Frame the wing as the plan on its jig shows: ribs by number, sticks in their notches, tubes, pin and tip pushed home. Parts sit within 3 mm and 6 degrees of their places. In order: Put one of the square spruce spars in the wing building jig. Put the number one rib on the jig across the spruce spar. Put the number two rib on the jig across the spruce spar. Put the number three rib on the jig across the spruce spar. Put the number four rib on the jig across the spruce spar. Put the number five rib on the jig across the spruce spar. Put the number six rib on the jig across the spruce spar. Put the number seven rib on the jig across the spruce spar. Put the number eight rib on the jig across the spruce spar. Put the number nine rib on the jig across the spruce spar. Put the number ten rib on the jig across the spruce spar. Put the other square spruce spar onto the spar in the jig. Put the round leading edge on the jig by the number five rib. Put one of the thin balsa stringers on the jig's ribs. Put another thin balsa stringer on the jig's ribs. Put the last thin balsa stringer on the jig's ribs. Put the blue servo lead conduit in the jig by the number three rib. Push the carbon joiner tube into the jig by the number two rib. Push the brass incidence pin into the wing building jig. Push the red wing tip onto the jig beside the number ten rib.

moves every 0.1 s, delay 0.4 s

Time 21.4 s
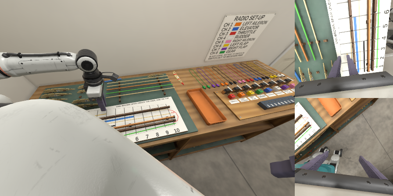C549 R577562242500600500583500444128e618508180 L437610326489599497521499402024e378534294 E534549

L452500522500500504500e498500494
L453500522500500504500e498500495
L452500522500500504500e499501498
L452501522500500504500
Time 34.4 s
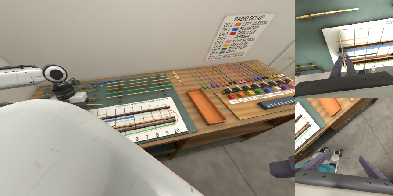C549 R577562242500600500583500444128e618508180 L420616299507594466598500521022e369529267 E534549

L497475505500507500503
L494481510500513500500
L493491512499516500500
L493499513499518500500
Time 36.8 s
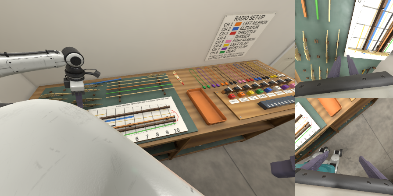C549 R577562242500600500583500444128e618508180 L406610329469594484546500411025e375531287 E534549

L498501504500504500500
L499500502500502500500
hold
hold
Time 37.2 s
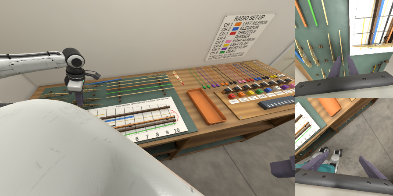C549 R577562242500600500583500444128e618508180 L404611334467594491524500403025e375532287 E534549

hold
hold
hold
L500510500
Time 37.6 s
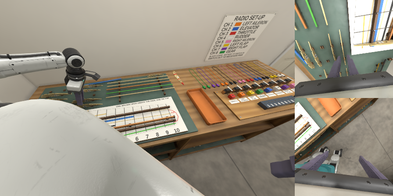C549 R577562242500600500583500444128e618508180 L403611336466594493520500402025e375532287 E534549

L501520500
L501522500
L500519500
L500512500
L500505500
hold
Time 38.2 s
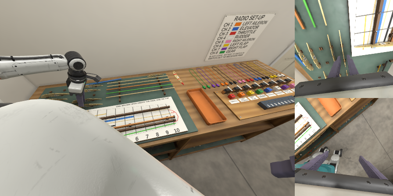C549 R577562242500600500583500444128e618508180 L403615336466594493520500402025e376532289 E534549

hold
L500500500500500500475
hold
hold
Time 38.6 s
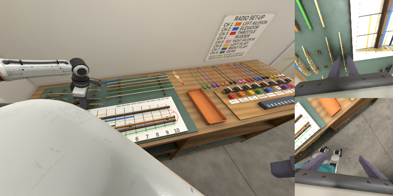C549 R577562242500600500583500444128e618508180 L403621336466594493520500402025e376532290 E534549

hold
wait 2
L500500500
hold
hold
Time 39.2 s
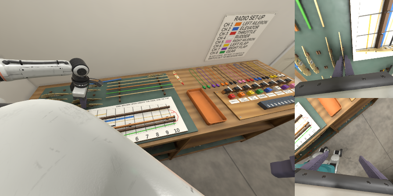C549 R577562242500600500583500444128e618508180 L403621336466594493520500402003e376532290 E534549

L500486500
L501472500
L502461497500497500500
L503458495500493500500
L506473491500488500500
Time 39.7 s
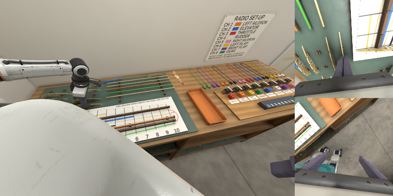C549 R577562242500600500583500444128e618508180 L403621336466594493520500402003e376532290 E534549

L510490487500484500500e501505503
L512499485499482501500
L512500485499481500500
L511500485500481500500
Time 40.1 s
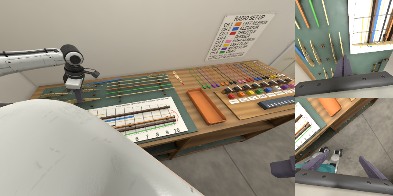C549 R577562242500600500583500444128e618508180 L404606335467594492525500403003e375531287 E534549

L512500486500482500500
L512501486500482500500
L512500486500481499500
L512500485499481499500
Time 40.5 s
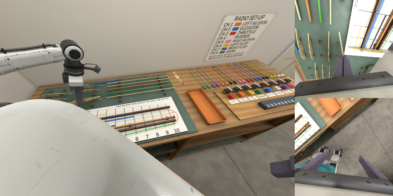C549 R577562242500600500583500444128e618508180 L409603328470594483550500413003e375533288 E534549

L512500486499482500500
L512500486500482500500
L512500486500482500500
L512500486500481500500
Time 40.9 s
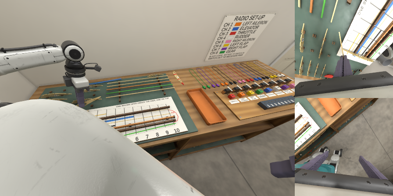C549 R577562242500600500583500444128e618508180 L414603322476594475572500431003e375533288 E534549

L512500486500481499500e498501493
L512500486500482499500e497501491
L513500487500482500500e496501491
L512500487499481500500
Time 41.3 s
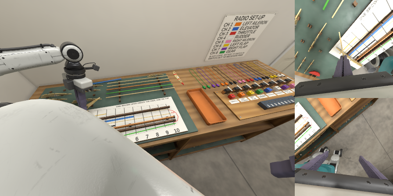C549 R577562242500600500583500444128e618508180 L419603316484594469588500453003e375532286 E534549

L513500487499482500500
L512500487500482500500
L512501488500482499500
L511506489500484499500
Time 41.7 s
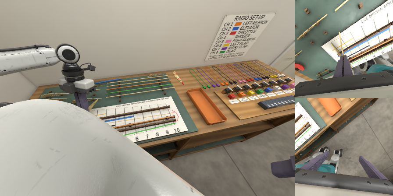C549 R577561242500600500583500444128e618508180 L425603310493594466598500480003e373532283 E534549

L508513491500488500500
L504519495500493500500
L502520499
L500514501
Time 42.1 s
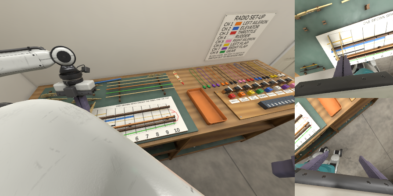C549 R577561242500600500583500444128e618508180 L430603304503594465600500509003e372530278 E534549

L500506500
hold
L500500500
hold
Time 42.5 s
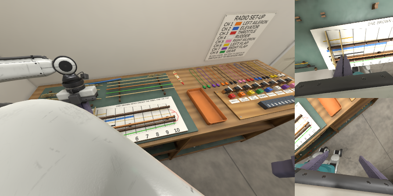C549 R577561242500600500583500444128e618508180 L433610301507594466598500521003e372529277 E534549

hold
hold
L500501500e499504499
L500502500
L500503501
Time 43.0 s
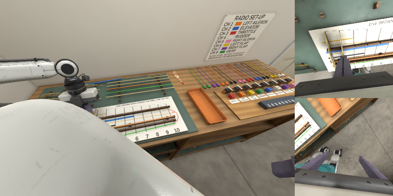C549 R577561242500600500583500444128e618508180 L433612301507594466598500520003e372529278 E534549

L500503500
L500502500
L500502500
L500503500
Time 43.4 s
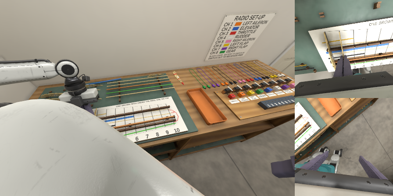C549 R577561242500600500583500444128e618508180 L433612302507594466598500520003e372531278 E534549

L500503500
hold
hold
hold
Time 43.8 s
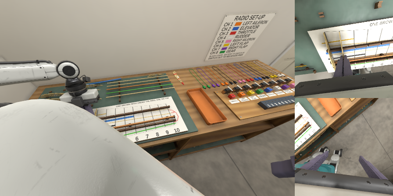C549 R577562242500600500583500444128e618508180 L433614302507594466598500520003e372531278 E534549

L500501500
L500502500500500500519
hold
hold
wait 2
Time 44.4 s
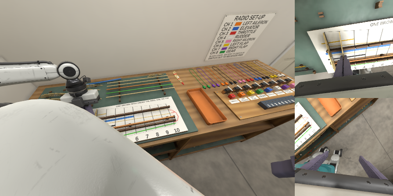C549 R577562242500600500583500444128e618508180 L433614302507594466598500520003e372531278 E534549

hold
L500498500
L500487500
L497476501500501500500
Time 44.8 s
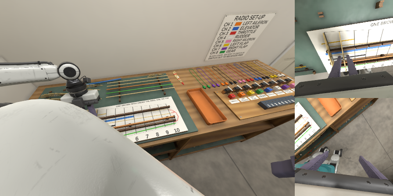C549 R577562242500600500583500444128e618508180 L433615302507594466598500520022e372531278 E534549

L487475508500507500503
L475481515500513500500
L467491520499516500500
L464500521499518501500e501504505
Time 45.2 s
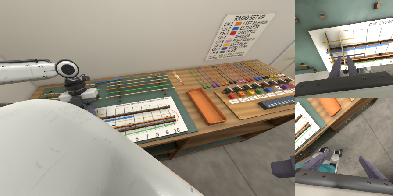C549 R577561242500600500583500444128e618508180 L432611302507594466598500520022e372530278 E534549

L464503522500519501500
L464503523501518500500
L464503522501518501500
L464504522500519501500
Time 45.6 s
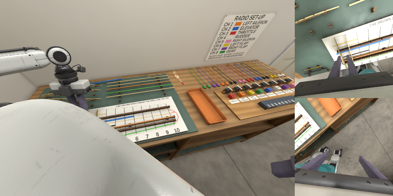C549 R577562242500600500583500444128e618508180 L421604309501594465600499501025e371530276 E534549

L464504523500519501500
L464503523501519500500
L464503523501519500500e501503504
L464503523500518501500
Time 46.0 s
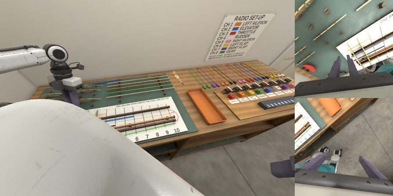C549 R577562242500600500583500444128e618508180 L405606318491594467596500473025e372531278 E534549

L465503523500518501500
L464503523501519501500
L464503524501519500500
L465503524501519500500
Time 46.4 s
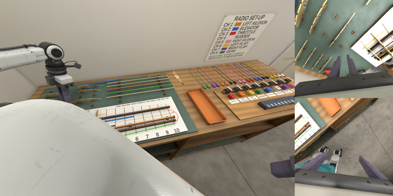C549 R577562242500600500583500444128e618508180 L389607329482594470585499447025e372531280 E534549

L465503524501519500500
L465503524501519501500
L465503524501518501500e502504506
L465503524501518500500e502506506
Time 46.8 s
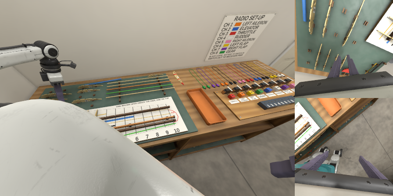C549 R577562242500600500583500444128e618508180 L373609339475594476567499425025e373531283 E534549

L468503522501517500500
L472503520501516501500
L478502516500512501500
L484501511500509501500
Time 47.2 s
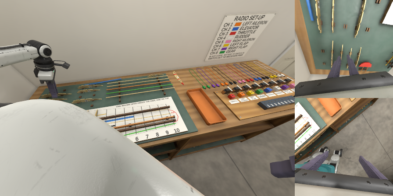C549 R577562242500600500583500444128e618508180 L357610349469594485543499410025e374531286 E534549

L491501506
L497500503501502500500
L499500501
hold
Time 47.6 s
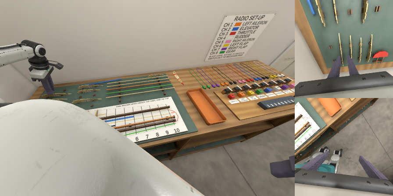C549 R577562242500600500583500444128e618508180 L346611357467594491524499403025e376533290 E534549

hold
hold
hold
L500510500
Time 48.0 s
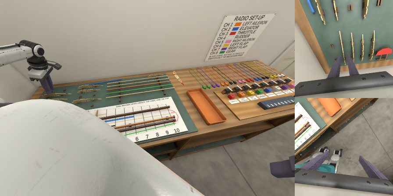C549 R577562242500600500583500444128e618508180 L344611358466594493520500402025e376533290 E534549

L500520500
L500522501
L500518500
L501511500
L500505500
hold
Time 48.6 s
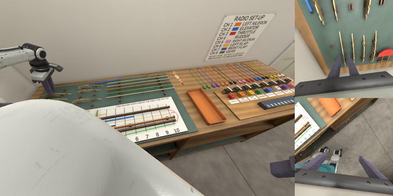C549 R577562242500600500583500444128e618508180 L344616358466594493520500402025e377533291 E534549

hold
L500500500500500500475
hold
hold
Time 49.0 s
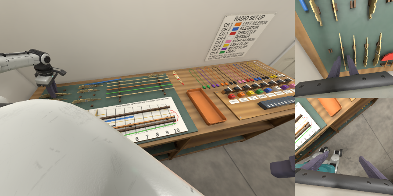C549 R577562242500600500583500444128e618508180 L344621359466594493521500402025e378534293 E534549

hold
hold
hold
hold
hold
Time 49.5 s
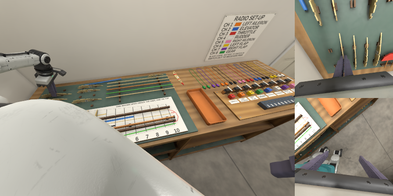C549 R577562242500600500583500444128e618508180 L344621359466594493521500402002e378534293 E534549

L500486500
L501472500
L506461496500498500500
L513459492500494500500
L524473485499488500500
L535490480499483500500e497500492
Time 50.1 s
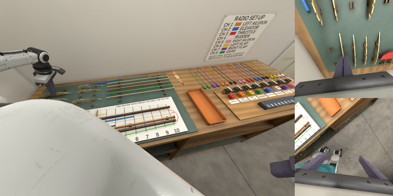C549 R577562242500600500583500444128e618508180 L344617358466594493520500402003e377534292 E534549

L541498477499482500500e497502493
L542500476499481499500
L542501476499480499500
L542501476499480500500
